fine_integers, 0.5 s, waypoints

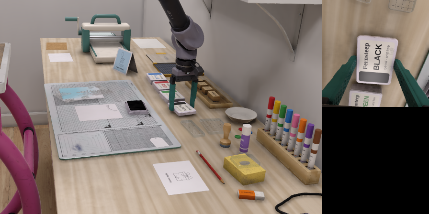R 885 130 781, 0 0 -100, -99 -14 0, 69. Camera 404 -1141 1328, 28 88 -38, 96 -28 6
88482,12978,78131,-23706,20605,30,6934

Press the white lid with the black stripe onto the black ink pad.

82383,15690,83998,-23777,20483,23,6097
